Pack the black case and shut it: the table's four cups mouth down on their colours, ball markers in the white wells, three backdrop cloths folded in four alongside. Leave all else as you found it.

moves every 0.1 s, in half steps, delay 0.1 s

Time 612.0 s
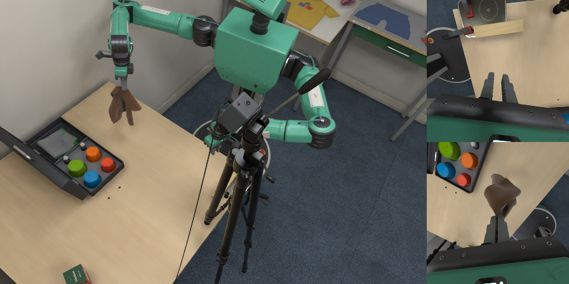C554 R432769504501599484489516598002e415739601 L531800449499600500423499436016e620722427

R584494476504474501500e486498439
R584492478506474501500
R584494478506474501500
R584494476504472501500
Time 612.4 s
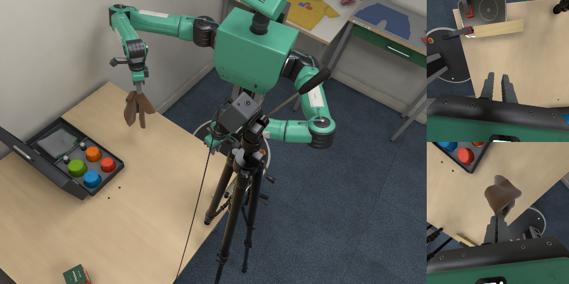C554 R449768499502599488471512595002e413739588 L531800449499600500423499436016e620723427

R584494478504472501500
R584494478504474501500
R584494478504474501500
R582494477504474501500e507492413
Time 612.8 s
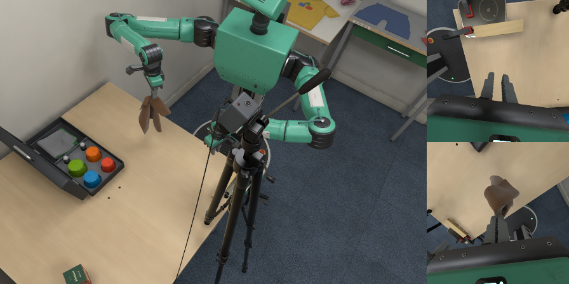C554 R466767494503600492453509588002e413739571 L531800449499600500423499436016e620722427

R569496480504478499500
R553496486502484499500
R530498495
hold
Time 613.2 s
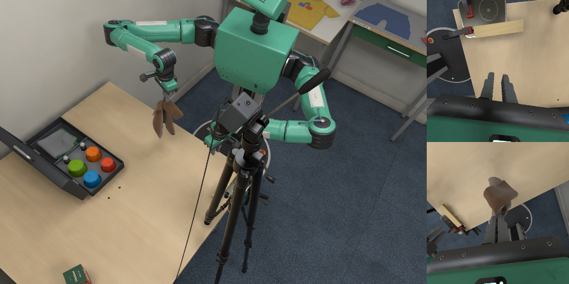C554 R477767491504600494442507582002e414738560 L531800449499600500423499436016e619722427

R501498502500500500500
hold
hold
hold
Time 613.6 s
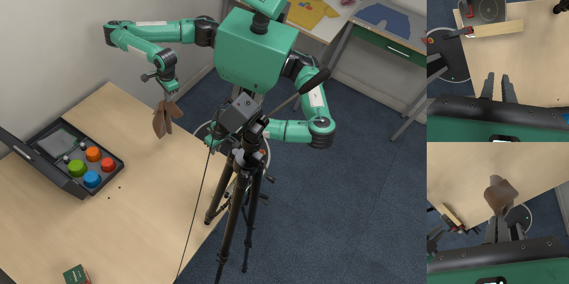C554 R477767491504600494443507582002e414738560 L531800449499600500423499436016e619722427

hold
hold
hold
hold
